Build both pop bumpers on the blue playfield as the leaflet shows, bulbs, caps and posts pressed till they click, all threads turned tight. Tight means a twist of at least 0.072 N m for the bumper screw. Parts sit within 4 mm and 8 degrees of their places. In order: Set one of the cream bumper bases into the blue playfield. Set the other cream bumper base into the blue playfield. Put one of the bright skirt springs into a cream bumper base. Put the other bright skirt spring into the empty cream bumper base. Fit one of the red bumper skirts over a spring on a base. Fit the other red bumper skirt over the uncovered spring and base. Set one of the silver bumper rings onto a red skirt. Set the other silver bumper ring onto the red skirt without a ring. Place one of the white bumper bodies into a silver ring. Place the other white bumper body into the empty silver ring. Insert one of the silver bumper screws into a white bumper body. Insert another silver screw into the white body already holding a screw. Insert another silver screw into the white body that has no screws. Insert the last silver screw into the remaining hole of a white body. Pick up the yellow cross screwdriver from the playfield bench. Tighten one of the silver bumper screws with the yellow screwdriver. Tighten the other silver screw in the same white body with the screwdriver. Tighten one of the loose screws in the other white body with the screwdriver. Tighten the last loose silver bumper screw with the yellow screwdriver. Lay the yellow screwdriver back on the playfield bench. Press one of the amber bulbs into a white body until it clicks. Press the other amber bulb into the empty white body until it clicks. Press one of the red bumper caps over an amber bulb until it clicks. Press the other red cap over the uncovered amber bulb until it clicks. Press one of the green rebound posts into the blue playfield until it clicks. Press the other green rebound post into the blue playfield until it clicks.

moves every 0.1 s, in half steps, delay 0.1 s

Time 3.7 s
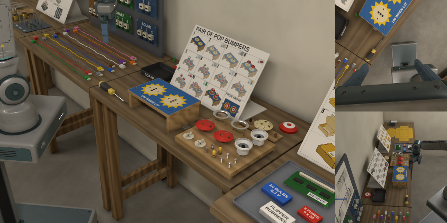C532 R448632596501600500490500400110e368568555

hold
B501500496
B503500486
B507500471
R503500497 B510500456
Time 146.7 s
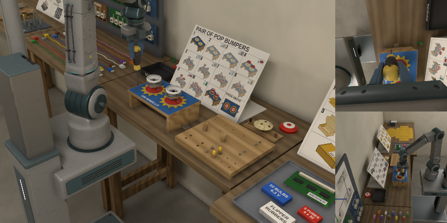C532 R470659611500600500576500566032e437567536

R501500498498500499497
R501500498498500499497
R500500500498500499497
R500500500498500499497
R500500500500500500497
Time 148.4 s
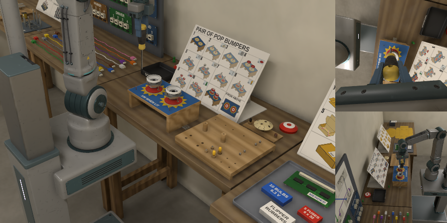C532 R478635608501600500546500589031e435567531

R557498482501410498500
R550504484500424500500
R535514490498448499500
R517516496500472497500
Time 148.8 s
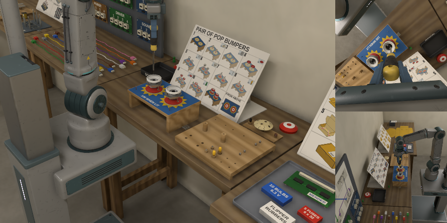C532 R489635605501600500489500599031e437567532

hold
R501500498500498500500
R500500500
hold
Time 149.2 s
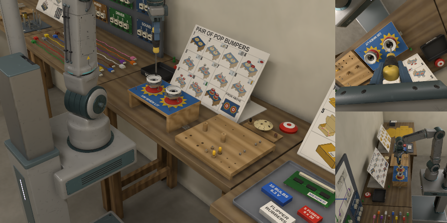C532 R490636604502600500481500598031e437567533

R498508499
R496524499500502497500
R497530500501504496500
R497522500500506497500
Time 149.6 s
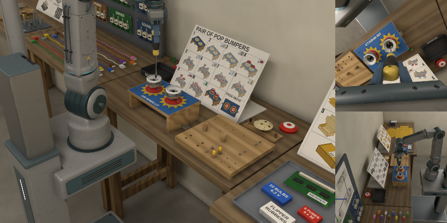C532 R490640604504600500482501598031e437567533

R500512500500530500500
R503510500500572500500
R502510501500604500500
R502510501500614500500
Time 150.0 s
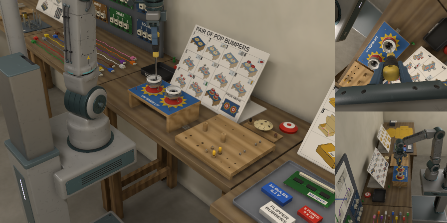C532 R490641604504600499518500598031e437567533

R503510500500598500500
R501510498500568503500
R501510498502548501500
R500510500500540500500
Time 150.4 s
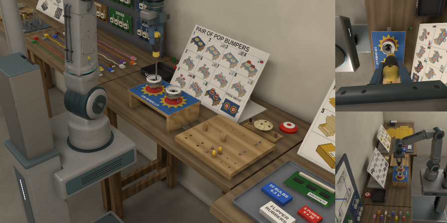C532 R490641604503600498573499569031e438567534

R500510500499538502500
R502510501499538502500
R500510500500556503500
R500510500502586501500
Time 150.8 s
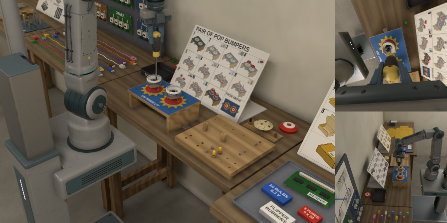C532 R490641604502600497590500544031e438567535

R500510500502608501500
R500510500502614501500
R500510500502616501500
R500510500502616501500
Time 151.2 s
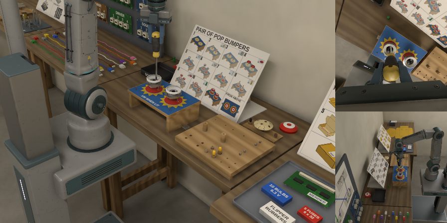C532 R490641604500600498595500468031e438567535

R500510500502616501500
R499510502502614501500
R499510502502614501500
R499510502502616501500
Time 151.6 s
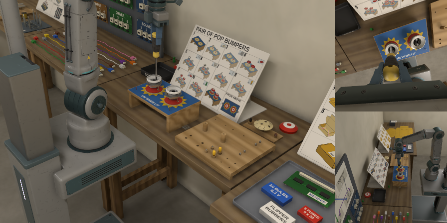C532 R490641603498600500538501407031e438567535

R499510502502616501500
R499510502502616501500
R499510502502616501500
R499510502502616501500
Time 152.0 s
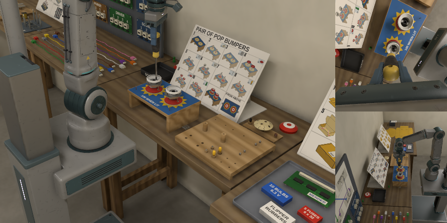C532 R490641603499600503454502411031e437567533

R499510502502616501500
R499510502500614500500
R499508502500590500500
R500502500500544500500
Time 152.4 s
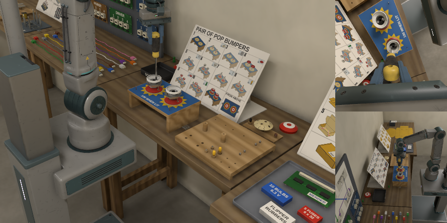C532 R490641604501600504403502474031e436567532

R500498500500486500500
R500498500500430500500
R501498498500396500500
R503500500500386500500
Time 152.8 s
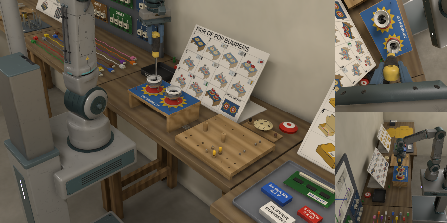C532 R490641604500600504412502452031e436567532

R503500500500386500500
R502500501500386500500
R500500500500384500500
R500500500500384500500
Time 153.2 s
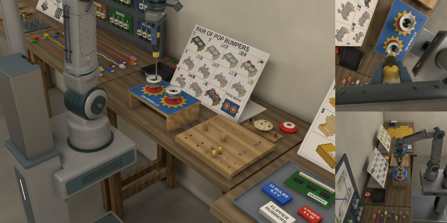C532 R490641603498600502479502402031e437567533

R502500501500384500500
R502500501500384500500
R502500501500384500500
R500500503500384500500
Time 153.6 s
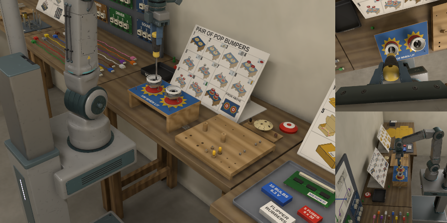C532 R490641604498600499562501421031e438567535

R499500502499386502500
R499500502499386502500
R500500500500384500500
R500500500500384500500
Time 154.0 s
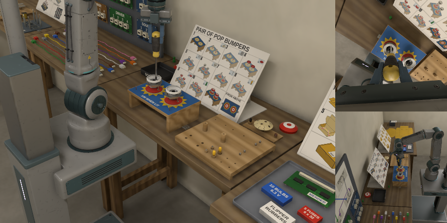C532 R490641604500600497600500496031e438567535

R499500502500384500500
R499498502500384500500
R497498500500386500500
R498500499500386500500
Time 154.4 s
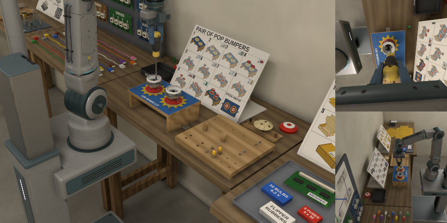C532 R490641604503600498567500574031e438567535

R500500500500384500500
R500500500500384500500
R498502499500410500500
R498508499500456500500
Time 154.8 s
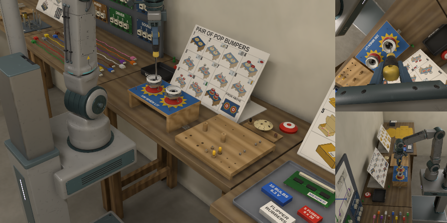C532 R490641604504600500489500599031e437567533

R500510500
hold
hold
R502510501500550500500
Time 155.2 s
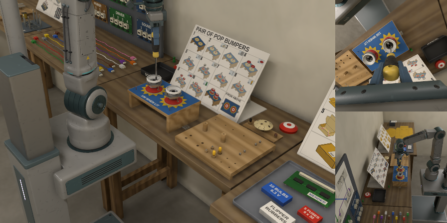C532 R490641604505600501478500598031e436567533

R502510501500598500500
R503510500500616500500
R503510500502616501500
R501510498502618501500
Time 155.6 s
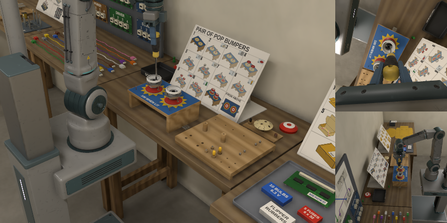C532 R490641604504600499544499590031e437567534

R501510498499618502500
R501510498499618502500
R501510498499620502500
R501510498500620503500
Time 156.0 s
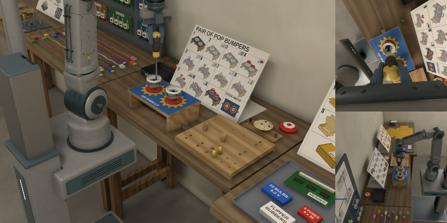C532 R490641604501600498597499525031e438567535

R500510500500618503500
R498510499499618502500
R498510499499618502500
R498510499502618501500
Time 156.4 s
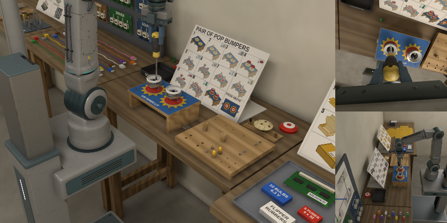C532 R490641604499600499581500442031e438567535

R498510499502618501500
R498510499500618503500
R499510502500618503500
R499510502500618503500
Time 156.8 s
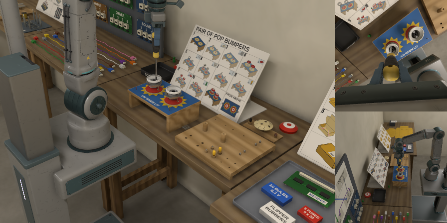C532 R490641603498600502508502400031e438567534

R497510500502618501500
R497510500502620501500
R499510502502620501500
R500510503500618503500
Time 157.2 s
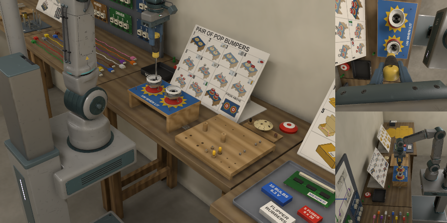C532 R490641603500600504429503430031e436567532

R500510503500610503500
R499504502500570500500
R499500502500518500500
R500498500500458500500
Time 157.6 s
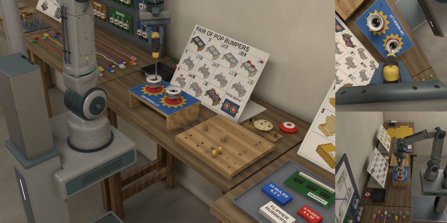C532 R490641603502600504401502484031e435567532

R501498498500410500500
R501498498500390500500
R502500501500386500500
R502500501500384500500
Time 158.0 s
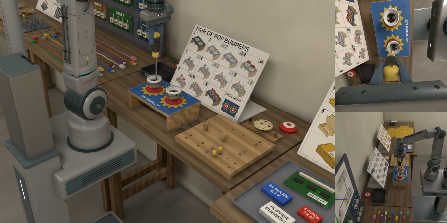C532 R490641603499600504432502427031e436567532

R503500500500384500500
R501500498500384500500
R500500500500384500500
R502500501500384500500
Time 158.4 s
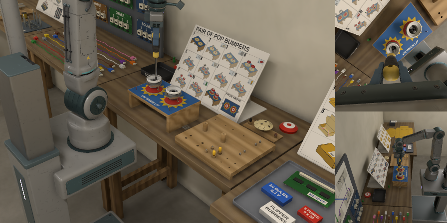C532 R490641603497600502512502401031e437567534

R502500501500384500500
R502500501500386500500
R499500502500386500500
R499500502500384500500
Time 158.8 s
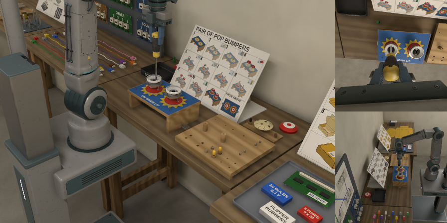C532 R490641603498600499577501436031e438567535

R499500502498384499500
R499500502498384499500
R500500500499384502500
R500500500499386502500
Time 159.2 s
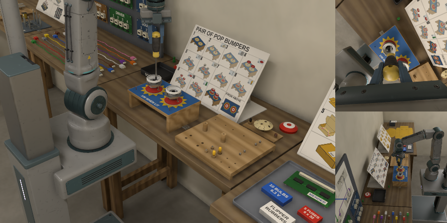C532 R490641604501600497596500529031e438567535

R498500499500386500500
R497500500500384500500
R497500500500384500500
R498500499500384500500
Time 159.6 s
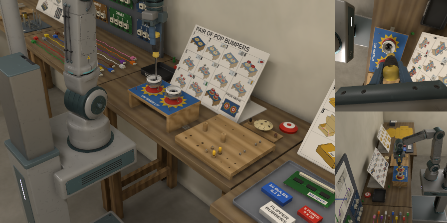C532 R490641604504600499540500591031e437567534

R498500499500392500500
R498504499500432500500
R500510500
hold
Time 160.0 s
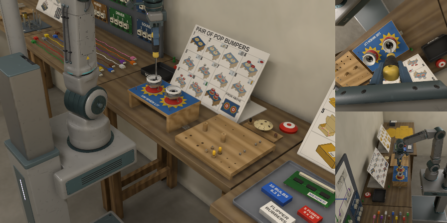C532 R490641604505600501479500598031e436567532

R502510501499500502500
hold
hold
R501510498500550500500
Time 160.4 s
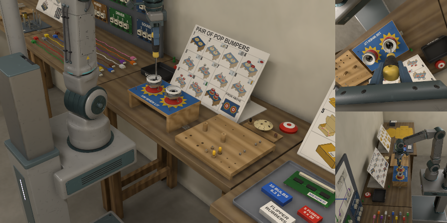C532 R490641604505600501478500598031e436567533

R501510498500598500500
R503510500499616502500
R503510500499618502500
R501510498499618502500
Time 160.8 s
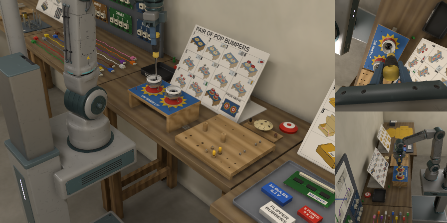C532 R490641604504600499544499590031e437567533

R501510498499618502500
R501510498499618502500
R501508498499618502500
R500510497499618502500
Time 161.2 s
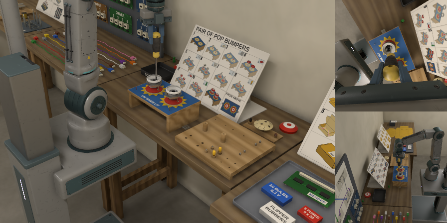C532 R490641604501600498597500525031e438567535

R500510497499618502500
R500510497500618503500
R500510497500620503500
R498510499499620502500
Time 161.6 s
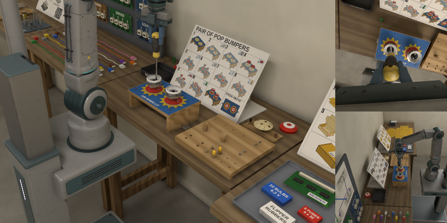C532 R490641603498600499582501442031e438567535

R497510500499618502500
R498510499500618503500
R498510499500618503500
R497510500500618503500
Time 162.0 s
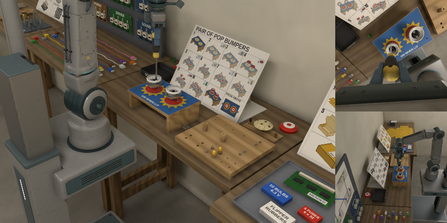C532 R490641603498600502508502400031e437567534

R497510500500618503500
R499510502500618503500
R499510502500618503500
R499510502499618502500
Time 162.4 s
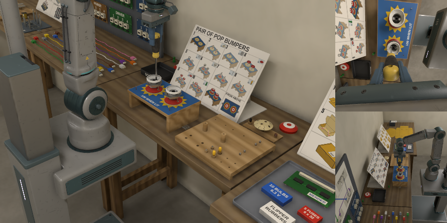C532 R490641603499600504429503429031e436567532

R499508502500612500500
R500504500500572500500
R500498500500518500500
R500498500500458500500
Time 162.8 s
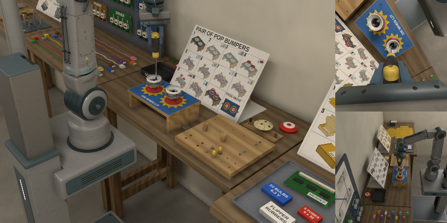C532 R490641603502600505401502484031e435567532

R501498498500410500500
R501500498500390500500
R501500498500386500500
R501498498500384500500
